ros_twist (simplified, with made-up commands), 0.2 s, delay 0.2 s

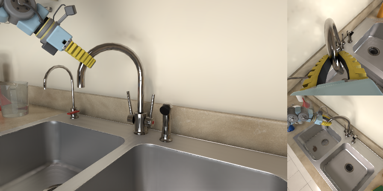R 707 -66 442, 68 -40 -61, -55 -83 -6, 20. Camera 218 -515 475, 86 46 -20, 48 -88 2

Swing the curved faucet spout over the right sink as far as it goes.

twist: {linear: {x: -0.050, y: -0.090, z: 0.001}, angular: {x: -0.07, y: 0.10, z: 0.45}}
gripper: {position: 0.013}
